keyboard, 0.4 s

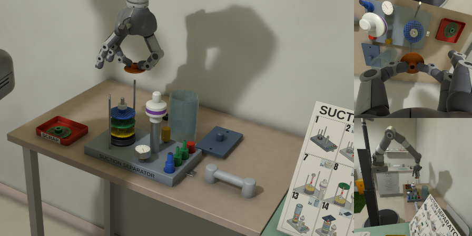R -88 545 1320, -3 100 2, -93 -3 37, 17, tips 0 -23 158, 30 95 176, 0 18 160, -30 95 177. Base. Camera 782, 3 47 88, 100 -6 0

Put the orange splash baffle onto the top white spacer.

> a21 f21 s48 q15 x15
